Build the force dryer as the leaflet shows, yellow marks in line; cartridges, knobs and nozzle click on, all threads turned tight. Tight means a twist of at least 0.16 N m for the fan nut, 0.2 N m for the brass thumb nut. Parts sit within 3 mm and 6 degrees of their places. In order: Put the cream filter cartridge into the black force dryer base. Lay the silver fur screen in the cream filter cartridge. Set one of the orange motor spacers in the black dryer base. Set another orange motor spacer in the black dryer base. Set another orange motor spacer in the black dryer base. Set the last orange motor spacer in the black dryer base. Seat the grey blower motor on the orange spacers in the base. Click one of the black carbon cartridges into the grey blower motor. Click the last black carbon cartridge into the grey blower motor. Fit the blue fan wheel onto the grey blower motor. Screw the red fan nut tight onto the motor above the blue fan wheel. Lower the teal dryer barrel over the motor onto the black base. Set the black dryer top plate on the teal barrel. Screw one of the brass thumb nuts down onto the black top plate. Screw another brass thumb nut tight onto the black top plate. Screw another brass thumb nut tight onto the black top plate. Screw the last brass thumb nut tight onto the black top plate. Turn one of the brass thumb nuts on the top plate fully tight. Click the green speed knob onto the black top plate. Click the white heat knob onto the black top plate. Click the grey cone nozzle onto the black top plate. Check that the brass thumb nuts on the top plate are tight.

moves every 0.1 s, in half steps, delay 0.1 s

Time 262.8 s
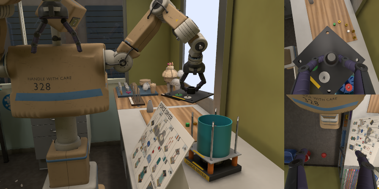C515 R431516455500600500599500517126t500426646i500574647e373478475 L560568514503591541599501490029t500522645i500476646e525480521

L525500399496530500500
L523506405496528500500
L518522433498520498500e510532446
L509534466498512498500e525536473
L504526490
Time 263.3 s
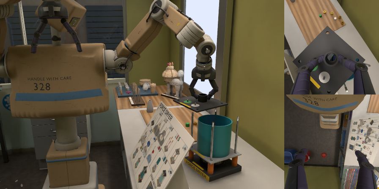C515 R431516455500600500599500517126t500426646i500574647e373478475 L565572491512591539595501468029t500522645i500476646e526486505

hold
hold
hold
hold
hold
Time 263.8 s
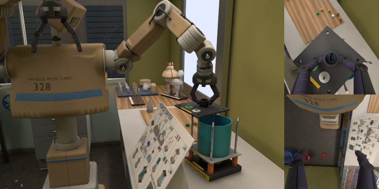C515 R431515455500600500599500517126t500426646i500574647e373478475 L566575490513591538594501467029t500522645i500476646e527487505

L498496504
L498494506
Li500550467
hold
hold
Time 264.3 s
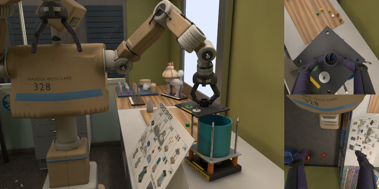C515 R431516456500600500599500517126t500426646i500574647e373478475 L566575491513591538594500467029t500522645i500476646e527487506

L518498487498500502500
L539498473496500502500
L547498467496500502500
L543498469496502502500
L531500479496502502500
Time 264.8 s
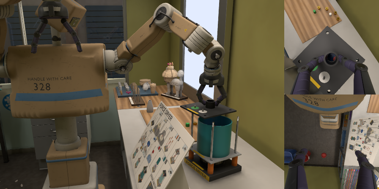C515 R431516455500600500599500517126t500426646i500574647e373478475 L574575485511592536594502467029t500522645i500476646e527493496

L520502489496500500500
L508508496
L500514500
L496518502
L496516502
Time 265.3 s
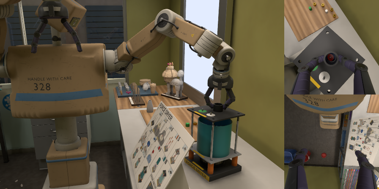C515 R431515456500600500599500517126t500426646i500574647e373478475 L578578482511593535594502467029t500522645i500476646e529496494

L496508502
hold
hold
hold
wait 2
L494496502
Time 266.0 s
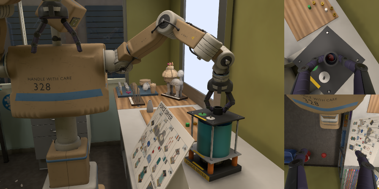C515 R431516455500600500599500517126t500426646i500574647e373478475 L578581482511593535594502467029t500522645i500476646e529497495

hold
hold
hold
L498506502
L500516502
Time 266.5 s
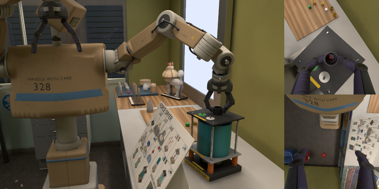C515 R431516455500600500599500517126t500426646i500574647e373478475 L578581482511593535594502467029t500522645i500476646e530497495

L500512504
L496504504
hold
L492498502
L494498500
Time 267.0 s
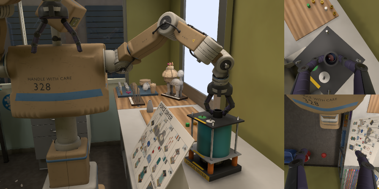C515 R431516455500600500599500517126t500426646i500574647e373478475 L578584482511593535594502467029t500522645i500476646e531498495

L494498500
L498498500
L498498500
L500498502
L500498504
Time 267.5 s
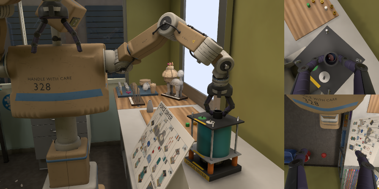C515 R431516455500600500599500517126t500426646i500574647e373478475 L578585482511593535594502467029t500522645i500476646e531499494

L498500504
L494502502
hold
hold
hold
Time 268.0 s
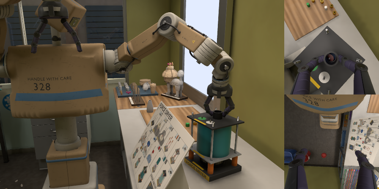C515 R431516455500600500599500517126t500426646i500574647e373478475 L578585482511593535594501467029t500522645i500476646e531499495

hold
Lt500482493i500530487
L494498502t500501500i500501500
Lt500502500i500498500
Lt500503500i500496500
L496498504t500506500i500493500
L498492506t500508500i500493500
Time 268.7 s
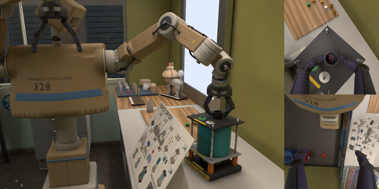C515 R431516455500600500599500517126t500426646i500574647e373478475 L578585482511593535594502467038t500527645i500472647e531499495

L502468516496494502500t500506500i500496500
L507446532492484502500t500499500i500501500
L520454565484468502500
L533476597476454503500
L539496611472448503500
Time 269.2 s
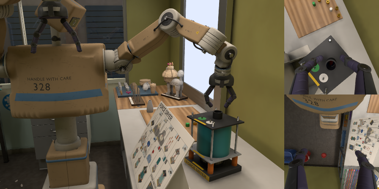C515 R431516455500600500599500517126t500426646i500574647e373478475 L583577494502597525599501487042t500529646i500470647e535495509

L537506611470446501500i500501500e535514619
L535512611472446497500
L533518609474448493500
L531528605474448491500
L531538603476450489500
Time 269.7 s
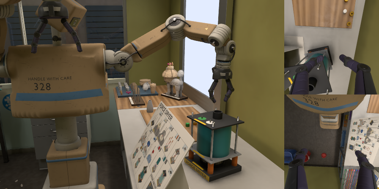C515 R431516455500600500599500517126t500426646i500574647e373478475 L593582522499600498594501534041t500529646i500471647e541502542

L531546601478450487500
L531554595480452485500
L527560589484456484500
L524566585485458482500
L524572581485460482500
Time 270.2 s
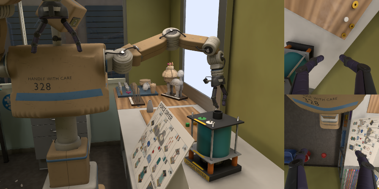C515 R431516455500600500599500517126t500426646i500574647e373478474 L602598545516597482572501570041t500529646i500471647e537516567

L522576577487462482500
L522580577489460482500
L522580577489460480500
L522580575491462480500
L518576568493468482500
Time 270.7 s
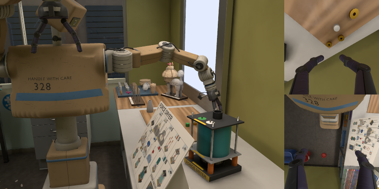C515 R431516456500600500599500517126t500426646i500574647e373478474 L609620565537591481544501590041t500529646i500471647e531533579

L511570548496476486500
L507558526500486492500
L502532510
hold
L496496502
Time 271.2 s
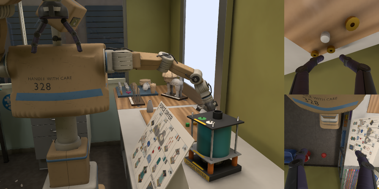C515 R431516456500600500599500517126t500426646i500574647e373478474 L611633571544588485534500594041t500529646i500471647e530544580

hold
L496498500t500497501i500503500
L498512500498500500500t500496500i500507499
L500526498t500498500i500503500
L498532500t500494499i500510498
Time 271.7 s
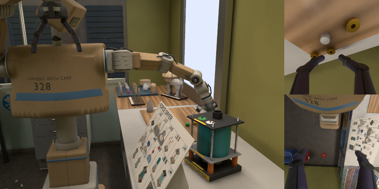C515 R431516456500600500599500517126t500426646i500574647e373478474 L611636571544588484534500594034t500526646i500476646e531546578

L496528500t500501500i500499500
L496516500t500501500
hold
Li500497501
Lt500496500i500504500
Li500504500
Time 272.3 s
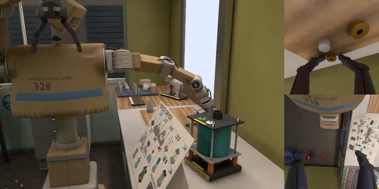C515 R431516456500600500599500517126t500426646i500574647e373478474 L611640571544588484534500594034t500526646i500475646e531549577

Li500505500
Lt500496500i500504500
Lt500496500i500504500
Lt500496500i500505500
Lt500501500i500501500
Lt500495498i500509497
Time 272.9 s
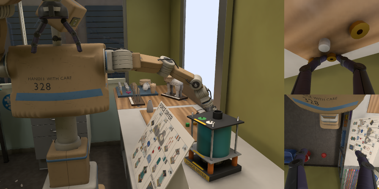C515 R431516456500600500599500517126t500426646i500574647e373478474 L611640571544588484534500594023t500521646i500481647e531549577

Lt500488495i500518492
Lt500482493i500525489
Li500523490
hold
Li500523490
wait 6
L487478476500486500500e486496514
L479456455500468500500
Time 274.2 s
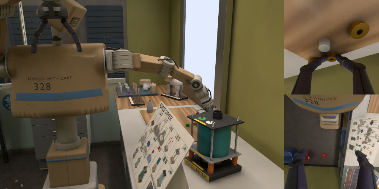C515 R431516456500600500599500517126t500426646i500574647e373478474 L611640571544588485533500595019t500518645i500483646e530549578

L470436437500454500500
L468428429500448500500
L468426425500446500500
L468424421500444500500
L470426425500444500500e556470440
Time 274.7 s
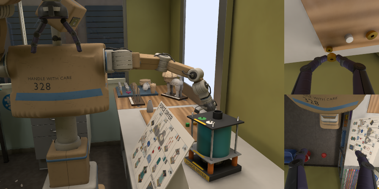C515 R431516456500600500599500517126t500426646i500574647e373478474 L604624554547588505490500599019t500518645i500483646e530543580

L472426427500444500500e568452420
L474440439500454500500e562452422
L477452453500464502500e546458429
L481458461500468502500e536446431
L483462462500470502500e530432427
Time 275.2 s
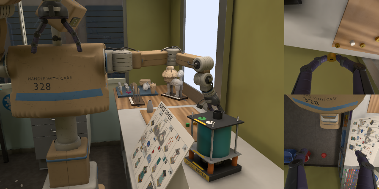C515 R431516455500600500599500517126t500426646i500574647e373478475 L598608538542588523451500587019t500518645i500483646e543531563

L481464463500470502500e524434425
L481466465500472502500e516444430
L483464466500474500500e510448432
L483464466500474500500e506452430
L483460462500470500500e502452424
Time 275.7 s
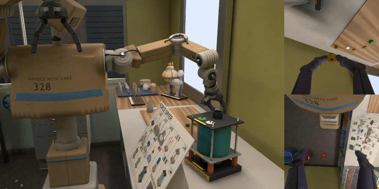C515 R431516455500600500599500517126t500426646i500574647e373478475 L594599528534588533431500572019t500518645i500483646e546515545

L481456459500468500500e498454416
L481452455500466500500e491456412
L476444447500460500500e483456400
L472434437500452500500e471456381
L470428429500446500500e458462363
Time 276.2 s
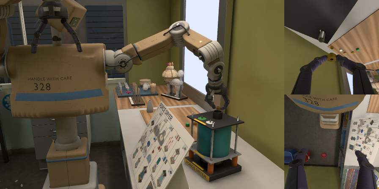C515 R431515456500600500599500517126t500426646i500574647e373478475 L589587516521588542411500545019t500518645i500483646e542502520

L470432429500446500500e450484359
L474460441498456500500e461506383
L481500461498472500500e480524425
L490514486500486502500e493524462
Le498512484
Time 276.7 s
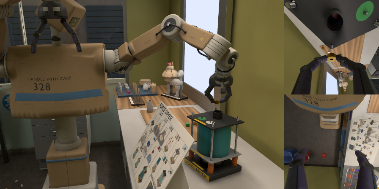C515 R431516455500600500599500517126t500426646i500574647e373478475 L582579501504588547400500510019t500518645i500483646e534502497

L496498504498498500500
hold
hold
hold
hold
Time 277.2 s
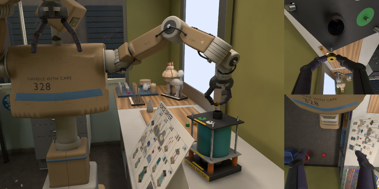C515 R431516455500600500599500517126t500426646i500574647e373478475 L582579501503588547400499508019t500518645i500483646e534502497

L498498506
hold
hold
L496496504
hold
hold
